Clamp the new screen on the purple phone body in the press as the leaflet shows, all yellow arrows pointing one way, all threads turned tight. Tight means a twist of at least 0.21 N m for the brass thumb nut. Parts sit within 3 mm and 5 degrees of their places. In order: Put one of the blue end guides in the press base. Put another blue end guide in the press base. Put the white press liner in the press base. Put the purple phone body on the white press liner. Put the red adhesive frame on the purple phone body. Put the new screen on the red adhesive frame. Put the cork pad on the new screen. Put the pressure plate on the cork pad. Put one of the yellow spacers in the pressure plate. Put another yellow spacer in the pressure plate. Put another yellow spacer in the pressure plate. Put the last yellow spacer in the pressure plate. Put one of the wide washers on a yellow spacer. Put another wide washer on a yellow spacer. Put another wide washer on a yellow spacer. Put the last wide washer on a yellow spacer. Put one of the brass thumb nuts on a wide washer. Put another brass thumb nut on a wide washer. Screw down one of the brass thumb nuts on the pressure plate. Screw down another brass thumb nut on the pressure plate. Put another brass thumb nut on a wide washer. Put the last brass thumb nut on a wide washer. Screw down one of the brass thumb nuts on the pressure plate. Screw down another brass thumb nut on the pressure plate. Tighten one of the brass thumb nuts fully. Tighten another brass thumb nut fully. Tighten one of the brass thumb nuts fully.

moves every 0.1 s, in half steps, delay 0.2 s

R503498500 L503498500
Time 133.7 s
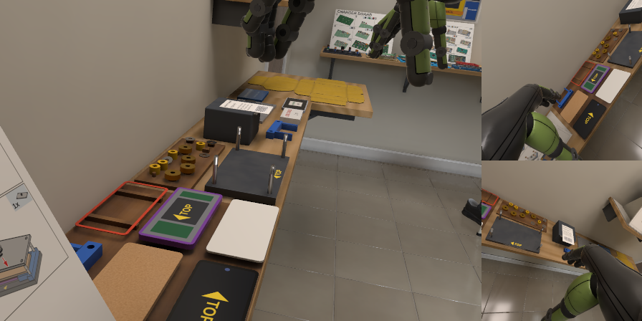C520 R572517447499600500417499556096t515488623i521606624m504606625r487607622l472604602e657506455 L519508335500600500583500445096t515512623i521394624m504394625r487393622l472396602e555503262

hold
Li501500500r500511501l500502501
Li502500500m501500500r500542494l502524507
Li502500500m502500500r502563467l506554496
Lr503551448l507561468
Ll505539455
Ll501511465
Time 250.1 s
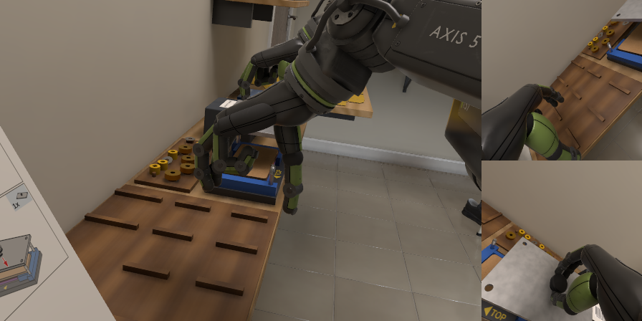C520 R512547455486599502403486520027t513525624i524567625m506567625r490543556l478542551e567488523 L507551365500600500590500456084t515503624i524404625m506404625r490460566l479461560e562508285

R498522459e464510460
R501508484t503523493e486504483
Re499500496
hold
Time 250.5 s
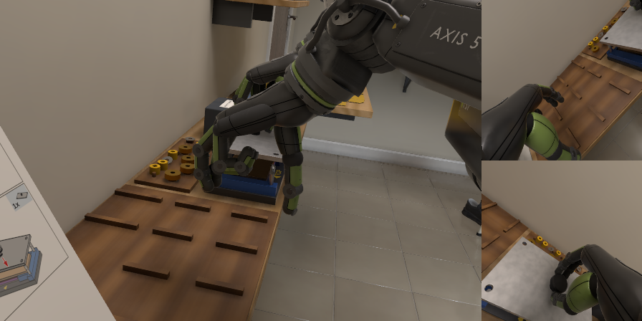C520 R510552442486599502403486520027t513525624i524567625m506567625r490543556l478542551e554489510 L507551364500600500590500456084t515503624i524404625m506404625r490460566l479461560e562508285

hold
hold
R501496501
R501496504 L503498503
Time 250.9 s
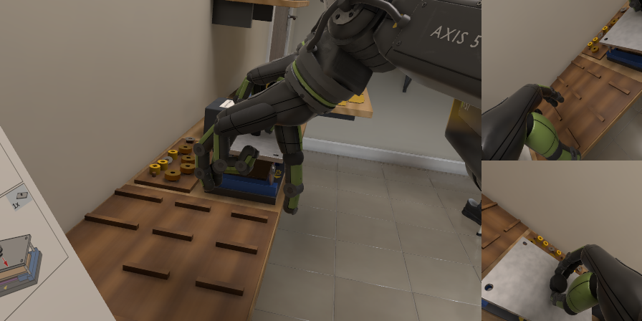C520 R510552443486599502403486520027t514525624i524567625m506567625r490543556l478542551e554489510 L507551365500600500590500456084t515503624i524404625m506404625r490460566l479461560e562508285

R503496506
hold
hold
hold
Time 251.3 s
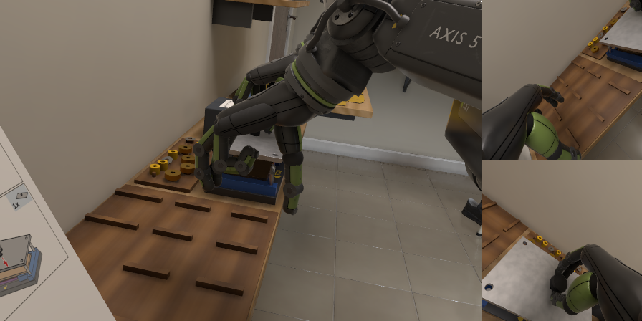C520 R510552443486599502403486520027t514525624i524567625m506567625r490543556l478542551e554489510 L507551365500600500590500456084t515503624i524404625m506404625r490460566l479461560e562508285

R503496503
R503500503500502497500
R503504503500504494500
R504504501
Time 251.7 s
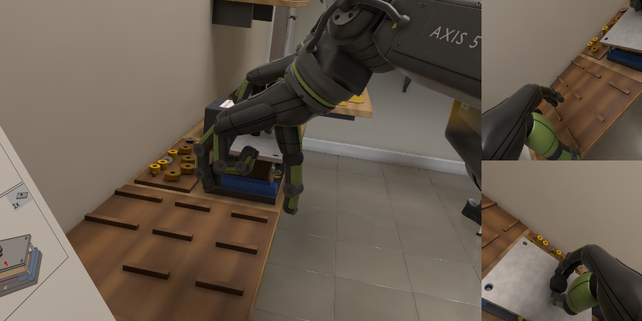C520 R510553443486599502403486520027t514525624i524567625m506567625r490543556l478542551e554489511 L507551365500600500590500456084t515503624i524404625m506404625r490460566l479461560e562508285

R504504501499502499500
R503506503
R501506501
R501506501t504523493
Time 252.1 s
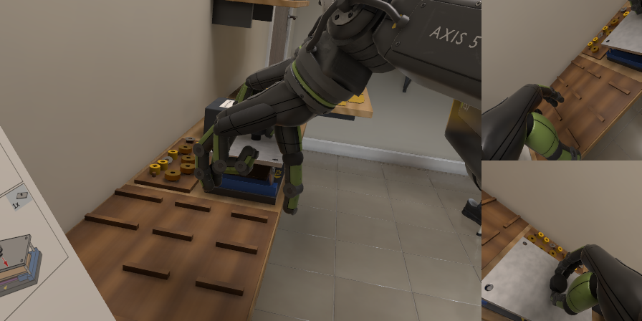C520 R511555443489599502403489522027t514525624i524567625m506567625r490543556l478542551e554490510 L507551365500600500590500456084t515503624i524404625m506404625r490460566l479461560e562508285

R503506500
R503504500
R504504501
R503506503
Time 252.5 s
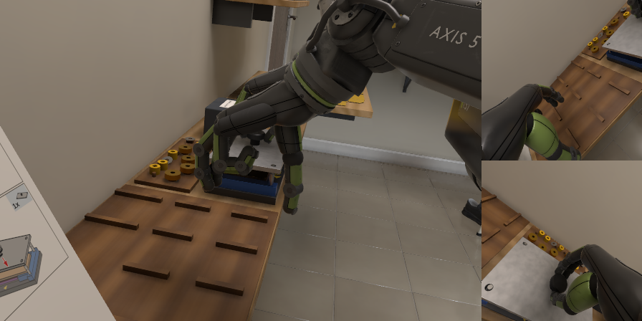C520 R510557443489599502403489522027t514525624i524567625m506567625r490543556l478542551e553492510 L507551365500600500590500456084t515503624i524404625m506404625r490460566l479461560e562508285

R501506501
R503504500
R503508500
R501512501
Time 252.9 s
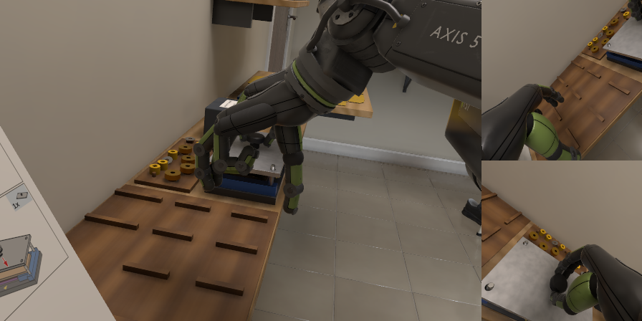C520 R510559443489599502403488522027t514525624i524567625m506567625r490543556l478542551e553493510 L507551365500600500590500456084t515503624i524404625m506404625r490460566l479461560e562508285

R501494501
hold
hold
hold
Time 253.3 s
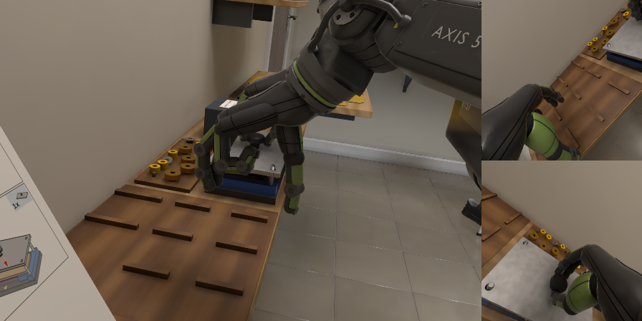C520 R510559443489599502403489522027t514525624i524567625m506567625r490543556l478542551e553493510 L507551365500600500590500456084t515503624i524404625m506404625r490460566l479461560e562508285

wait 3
R501492501
hold
hold
R501496501
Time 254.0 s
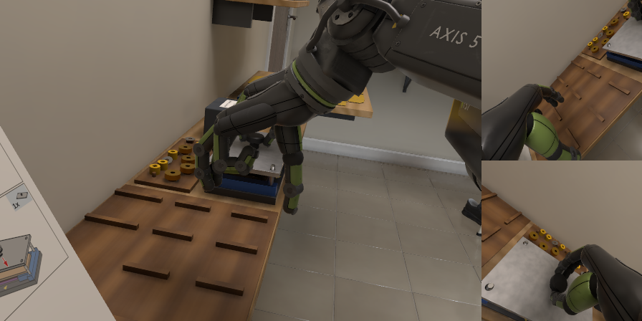C520 R510559443489599502403489522027t514525624i524567625m506567625r490543556l478542551e553493510 L507551365500600500590500456084t515503624i524404625m506404625r490460566l479461560e562508285

R503496503
R503496503
R501496501
R499498501
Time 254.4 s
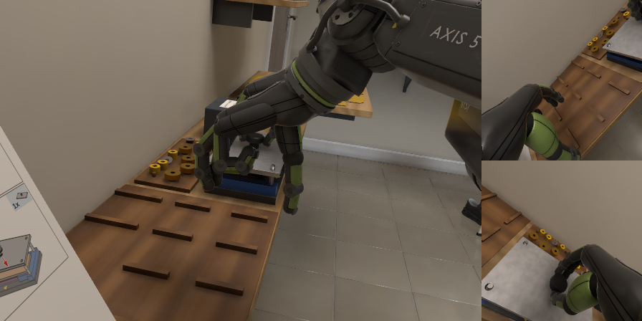C520 R510559443489599502403489522027t514525624i524567625m506567625r490543556l478542551e553493510 L507551365500600500590500456084t515503624i524404625m506404625r490460566l479461560e562508285

R501502501
R501504501
R501504501
R501504501
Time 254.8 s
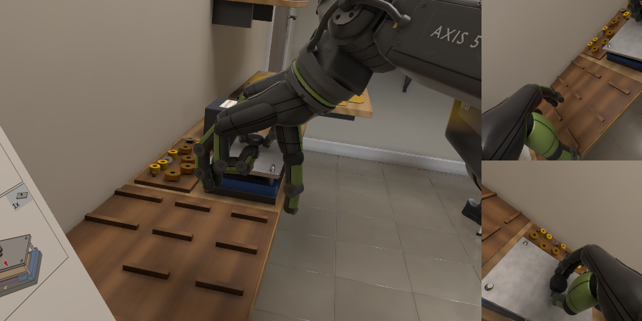C520 R510560443489599502403489522027t514525624i524567625m506567625r490543556l478542551e553494510 L507551365500600500590500456084t515503624i524404625m506404625r490460566l479461560e562508285

R501504501
R501504501
R501504501
R501502501
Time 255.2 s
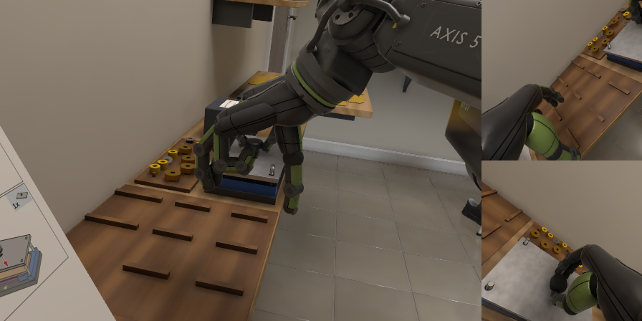C520 R510562443489599502403489522027t514525624i524567625m506567625r490543556l478542551e552495510 L507551365500600500590500456084t515503624i524404625m506404625r490460566l479461560e562508285

hold
hold
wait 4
R501498501t502516496i499493498m500494498
Rt501504500i500498500m500498500
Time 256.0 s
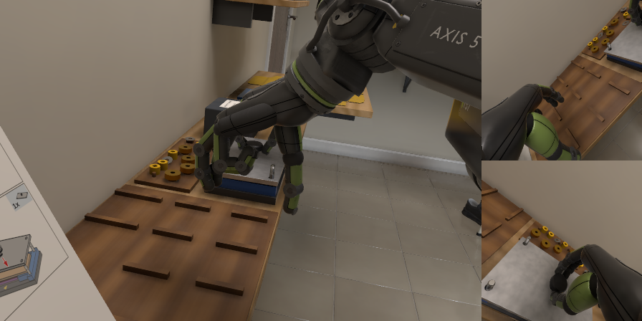C520 R510562443489599502403489522027t514525624i524567625m506567625r490543556l478542551e552496510 L507551365500600500590500456084t515503624i524404625m506404625r490460566l479461560e562508285

Rt500499500i500502500m500502500
Rt500497500i500504500m500504500
Rt500495500i500507500m500507500r500500501l500500501
Rt501494499i500507500m500507500r500498503l500498503
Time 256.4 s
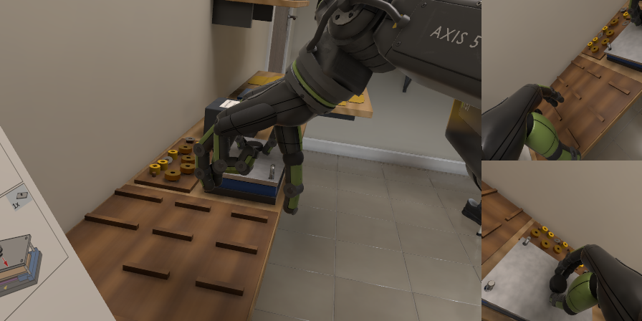C520 R510562443489599502403489522031t514523625i524568626m506568625r490543556l478542551e552496510 L507551365500600500590500456084t515503624i524404625m506404625r490460566l479461560e562508285

Rt501496500i500504500r500497504l501497504
Rt501499500m500502500r500499505l501499503
Rr500499504l500500502
Rl500500502
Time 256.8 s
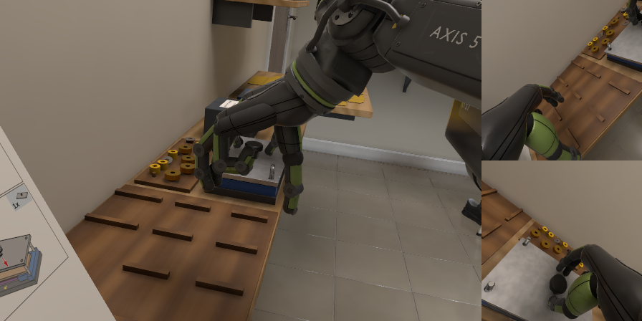C520 R510562443489599502403489522043t515517624i524575626m506576625r490540560l478540554e552496510 L507551365500600500590500456084t515503624i524404625m506404625r490460566l479461560e562508285

Rr500500502
Rr500500502l500500502
Rr500500502
Rr500500502l500500502 Li500499500
Rr500500502 Lt500501500i498498500m499509499
Rl501500501 Lt500505500i495494500m498528490
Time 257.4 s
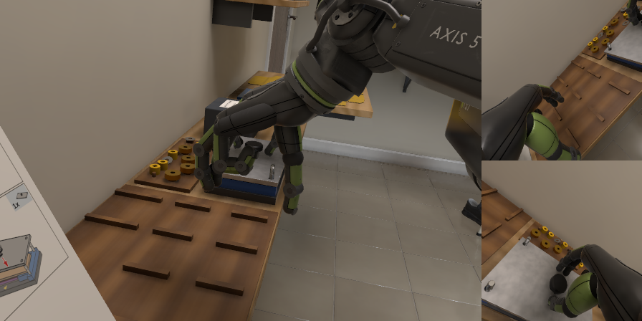C520 R510563443489599502403489522043t515518625i524575626m506576625r490540565l478540557e552496510 L507551365500600500590500456084t515503624i524404625m506404625r490460566l479461560e562508285

Rl501500501 Lt500508499i493493499m499546469
Lt500507498i493494498m501541456
Rl500499501 Lt500504499
hold
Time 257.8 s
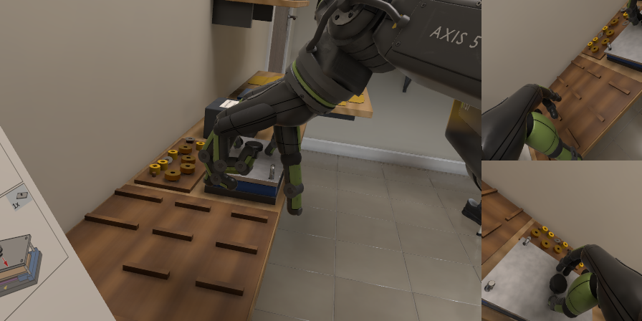C520 R510563443489599502403489522043t515518625i524575626m506576625r490540566l479540559e552496510 L507551365500600500590500456074t515509624i518397625m505443604r490460566l479461560e562508285

Lt500501500i500499500m500502493
Lm500500495
Lm500500496
hold
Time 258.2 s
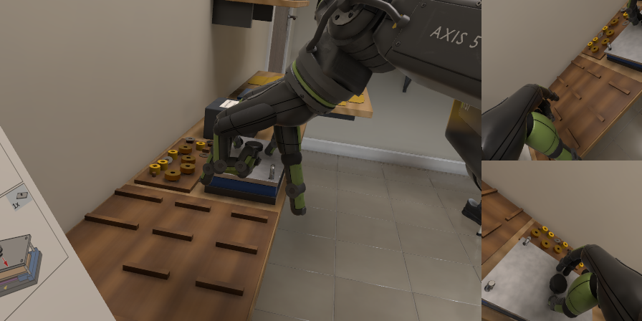C520 R510563443489599502403489522043t515518625i524575626m506576625r490540566l478539560e552496510 L507551365500600500590500456072t515512623i515394623m506457577r490460566l479461560e562508285

R506492508 L502498510500504500500t500492502i499512502
R510472530500498500500 L498502540500514500500t500489502
R516458558 L493506574500524500500t500488501i500515501
R527468587500494497500 L489510601500536500500t500489500i500511500
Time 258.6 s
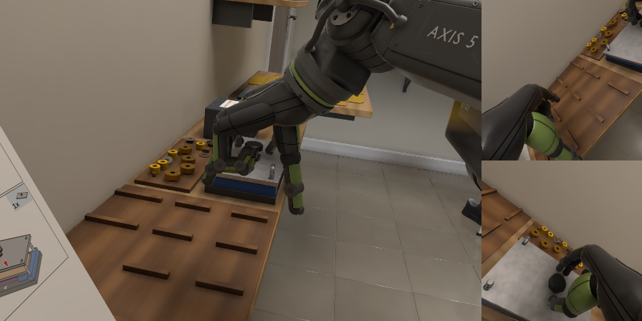C520 R511561444489599502403489522043t515518625i524575626m506576625r490540566l478539560e552496510 L507551366500600501589500454064t515508624i515401625m506456574r490460566l479461560e561507285

R534482606499490496500e608498596 L488512616500542500500t500491500i500510500
R540488611499488496500 L486512623500544500500t500491500i500511500
R543488611501488496500 L486512620500544503500t500490500i500511500e416488583
R543490611501488496500 L485512619501544501500t500491500i500511500
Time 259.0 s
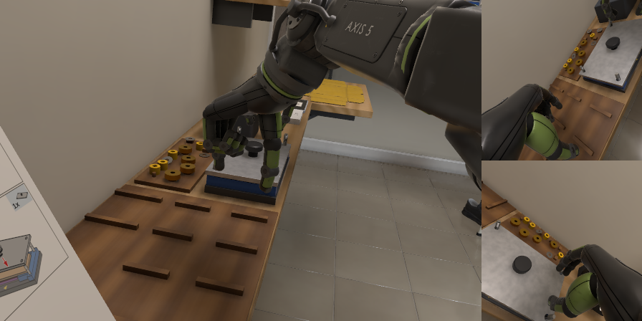C520 R516556464491600501402491517043t515518625i524575626m506576625r490540566l478539560e569494527 L504554388501600500573500431043t515494625i515416626m506456574r490460566l479461560e545505296

R541490610500488494500 L483510618501544501500t500492500i500511500
R541490610500488494500 L481512618501542501500t500491500i500506500
R544490610500486494500 L476512616501542501500t500491500i500505500
R546488608501486493500 L472512615500542500500t500500499i500504499
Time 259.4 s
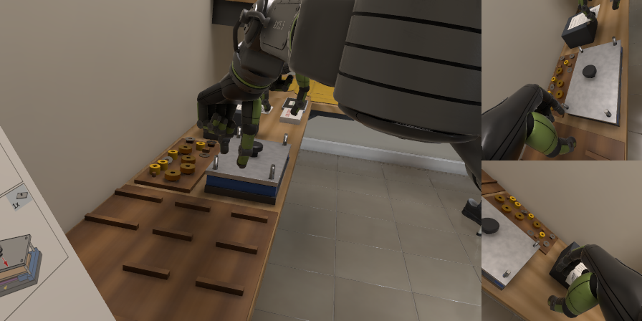C520 R525554487494600500400494507043t515518625i524575626m506576625r490540566l478539560e600501542 L500557414500600500546500411026t515484625i515429626m506457574r490460566l479461560e527504316

R543488603501486493500 L469510615500542500500t501496498i501508498m500500499r500500499l500500499e464522621
R538488587501486496500e547518495 L468512614501542501500t500498500i500501500m500499500r500499500l501500500e474526625
R529490565503490497500e530508495 L468512608503540503500t500494500i500503500m500500499l500500499e486530629
R517496534501494499500e521504495 L470512599501536501500t500491499i500506499m500500497r500500498l500499498e498532629
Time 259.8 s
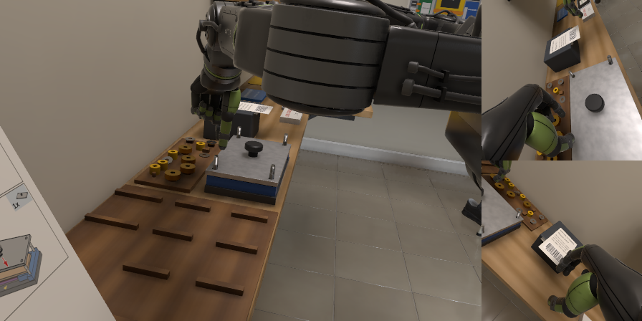C520 R535552510498600499400498497043t515518625i524575626m506576625r490540566l478539560e627512543 L494560440501600499516499401017t515478624i516436625m506457574r490460566l478461559e517508341

Re510500498 L473508591501534501500t500498500i500498500m500501500r500501500l500500499e509526631
R503496497 L474510575503528500500m500500502r500500501l500500501e520520623
L473518557501520501500m500500502
Re494514500 L477518536501512501500
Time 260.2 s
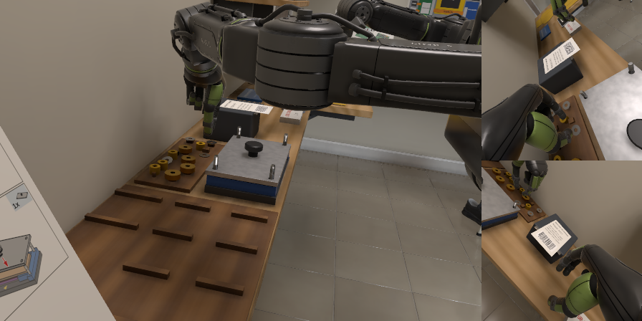C520 R538551517499600500400499493043t515518625i524575626m506576625r490540566l478539560e634513542 L487563462501600499489499401010t515472624i516437625m506457572r490460565l479461558e516514370

Re493522502 L489510514
Re494524500 Le506500511
hold
hold
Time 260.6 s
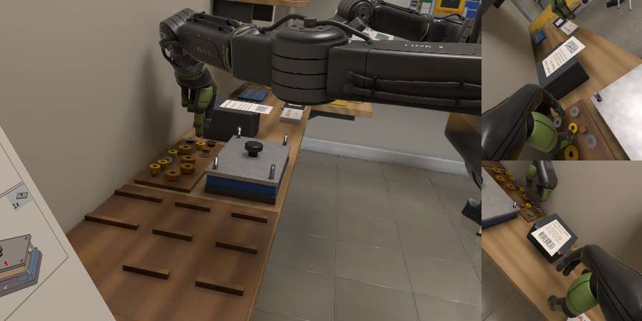C520 R538551517500600500400499494043t515518625i524575626m506576625r490540566l478539560e634513542 L483566469501600500481500402014t515474624i515433625m506457574r490459566l478461560e522517387

hold
hold
hold
R501498496 L501498496
L503498494
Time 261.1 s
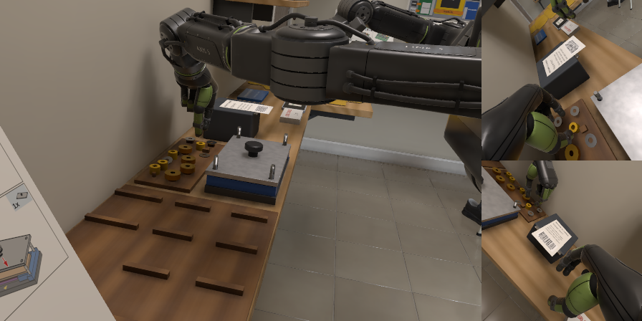C520 R538551517499600500400499494043t515518625i524575626m506576625r490540566l478539560e633515542 L483566469500600500481500402014t515474624i515433625m506457574r490459566l478461560e521517387

hold
R500496497 L503498497500502500500
hold
L501500499500500500500
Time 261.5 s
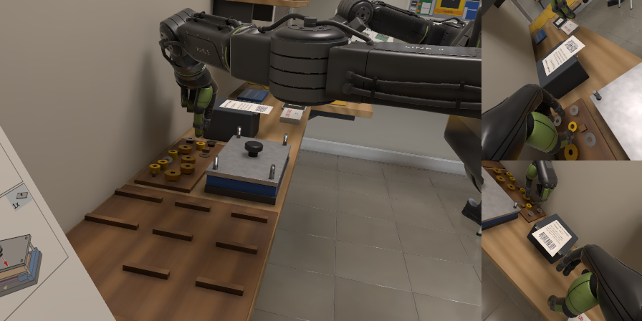C520 R538551517499600500400499494043t515518625i524575626m506576625r490540566l478539560e633515542 L483566468500600500481500402014t515474624i515433625m506457574r490459566l478461560e521517386

L501514496
L501530496
L501534496
L503528497
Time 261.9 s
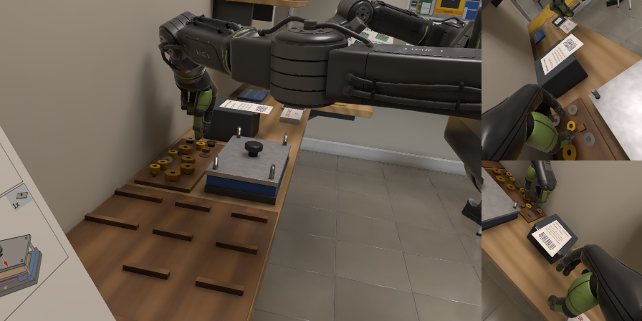C520 R538551517499600500400499494043t515518625i524575626m506576625r490540566l478539560e633515542 L483569468500600500481500402014t515474624i515433625m506457574r490459566l478461560e521518387

L503514497
hold
L501498499
Lt500495500i500504500
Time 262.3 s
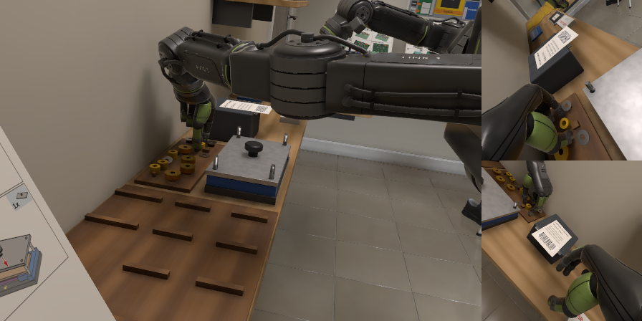C520 R538551517499600500400499494043t515518625i524575626m506576625r490540566l478539560e633515542 L483574468500600500481500402014t515474624i515433625m506457574r490459566l478461560e522521387

hold
Lt500495500i500504500
Lt500496500i500504500
Lt500498500i500502500
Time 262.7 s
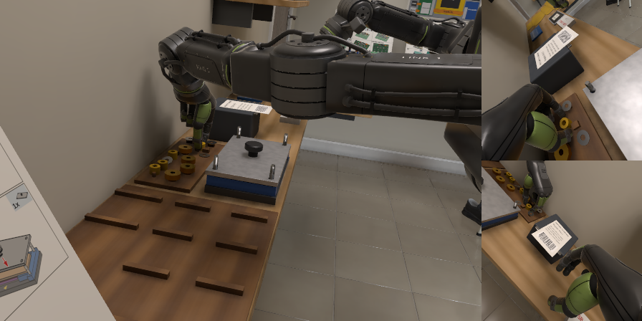C520 R538551517499600500400499494043t515518625i524575626m506576625r490540566l478539560e633515542 L483574468500600500481500402008t515470624i516436625m506457574r490459566l478461560e522521387

Lt500494498i500506498m500500499r500500498l501500499
Lt501490497i502510497m500500497r500500497l501500497
Lt501490497i502510497
Lt501490497i502510497m500500497r500500497l501500497
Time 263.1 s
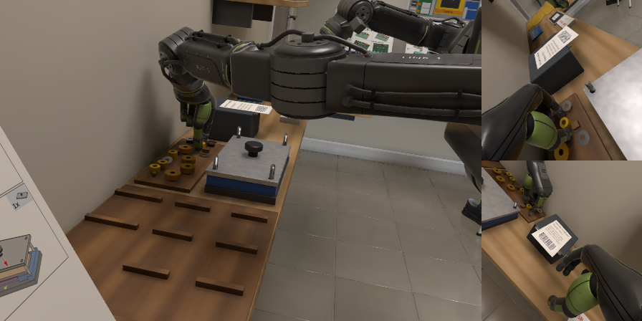C520 R538551517499600500400499494043t515518625i524575626m506576625r490540566l478539560e633515542 L483574468500600500481500402005t515468624i515438625m506457573r490459565l479461559e522521387

Li501510497m500500497r500500497l501500497
Lm500500497
Lm500500497r500500497l500500498
Lm500500497l500500498
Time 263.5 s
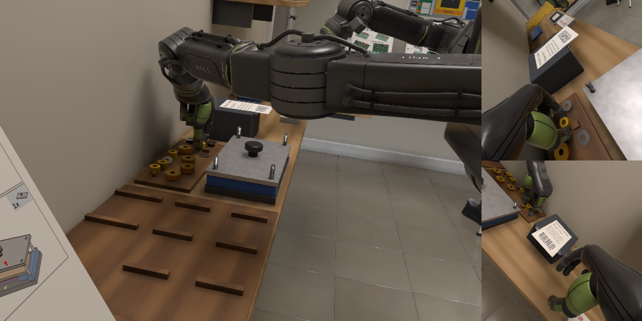C520 R538551517499600500400499494043t515518625i524575626m506576625r490540566l478539560e633515542 L483574468500600500481500402004t516467624i516439625m506457569r490460562l479461555e522521387

L503496497m500500497r500500497
L503484497
L503468497m500500497r499499498l500499499
L517448497500492500500
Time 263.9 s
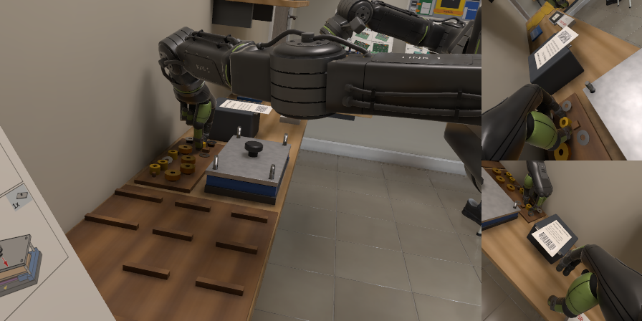C520 R538551517499600500400499494043t515518625i524575626m506576625r490540566l478539560e633515542 L483574468500600500481500402004t516467624i516439625m507456566r491460559l479461553e522521387

L535436495499482501500
L556442493500472500500m500499499r500499499l500499499
L572454492501464501500e483448431
Re500500500 L571470493501464499500e489444451
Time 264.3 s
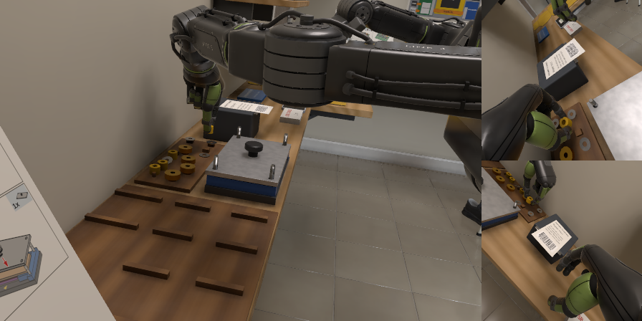C520 R538551517499600500400499493043t515518625i524575626m506576625r490540566l478539560e633515542 L488563468500600499490499401004t516467624i516439625m507456563r490459557l479460552e519516381

L559482496501472499500m500499500r500499499l500499499e498456470
L540496497500482497500
L518496498
L506496497
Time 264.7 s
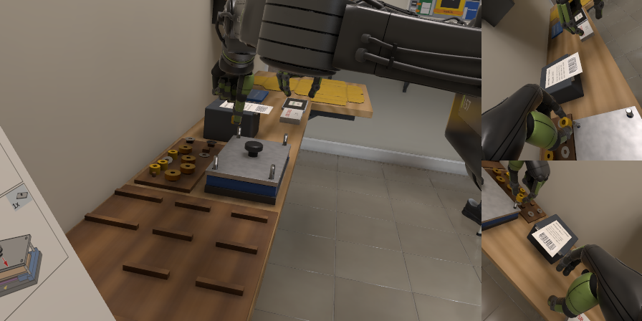C520 R538551517499600500400499494043t515518625i524575626m506576625r490540566l478539560e633515542 L502558467499600500513500401005t516467624i516439625m507455563r490458556l478458551e516506369

hold
hold
hold
hold
L501496499
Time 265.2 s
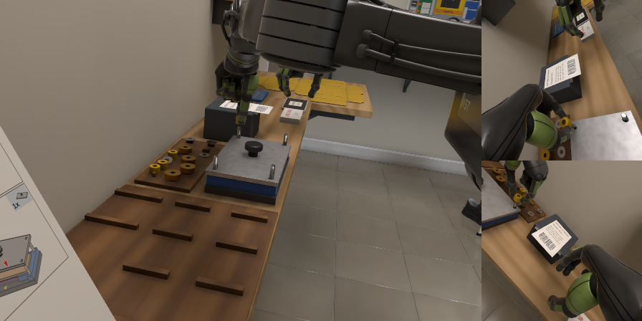C520 R538551517499600500400499493043t515518625i524575626m506576625r490540566l478539560e633515542 L503557467500600500515500401005t516467624i516439625m507455563r490458556l478458551e516504369

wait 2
L501498499
hold
L501498499501498501500
L500502497
L500506494504500501500
L501508496
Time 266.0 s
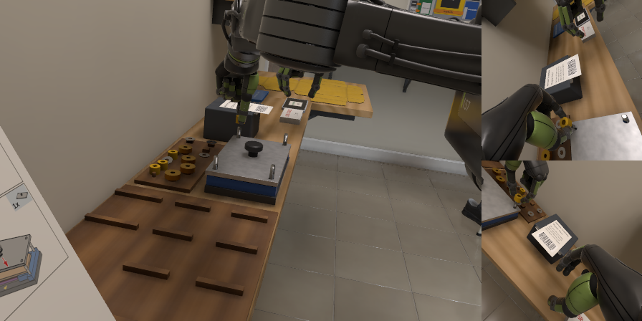C520 R538551517499600500400499494043t515518625i524575626m506576625r490540566l478539560e633515542 L503557467500600500516500401005t516467624i516439625m507455563r490458556l478458551e517504369

L501508496
L501508499
L501508499
L501508499
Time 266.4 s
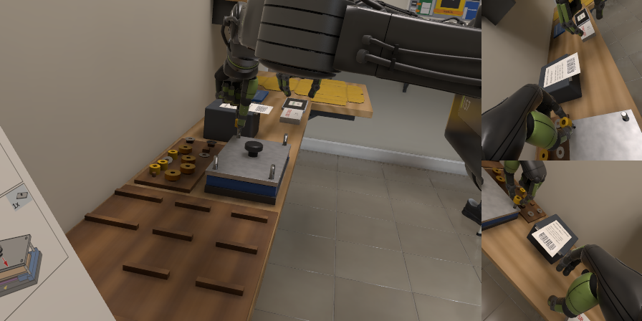C520 R538551517499600500400499494043t515518625i524575626m506576625r490540566l478539560e633515542 L502560467500600502515502401005t516467624i516439625m507455563r490458556l478458551e516506368

L501508496
L501508496
L501508499
L501504499
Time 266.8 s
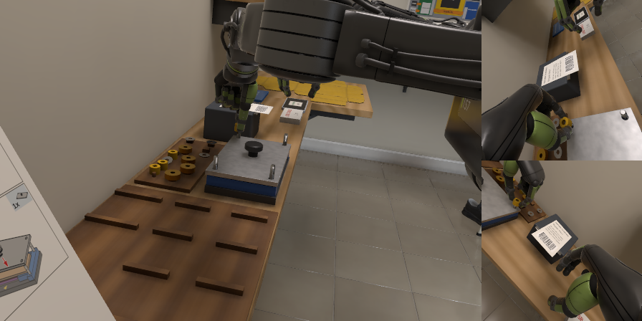C520 R538551517499600500400499494043t515518625i524575626m506576625r490540566l478539560e633515542 L502562467500600502515502401005t516467624i516439625m507455563r490458556l478458551e516507368

L501500499
hold
L503500497
hold
L501500499
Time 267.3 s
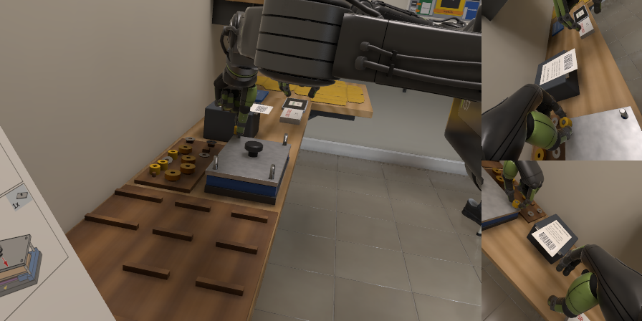C520 R538551517499600500400499494043t515518625i524575626m506576625r490540566l478539560e633515542 L503563467500600502515502401005t516467624i516439625m507455563r490458556l478458551e516508368

L500502500
L501504499
L500504497
L500504497
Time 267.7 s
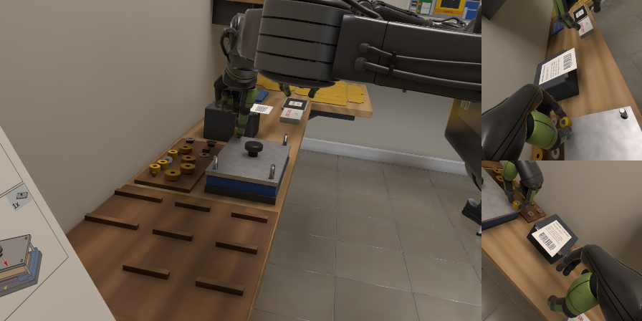C520 R538551517499600500400499494043t515518625i524575626m506576625r490540566l478539560e633515542 L502564467500600502515502401005t516467624i516439625m507455563r490458556l478458551e516508368

Lt499491498i501511497r500499500
L503500497
hold
hold
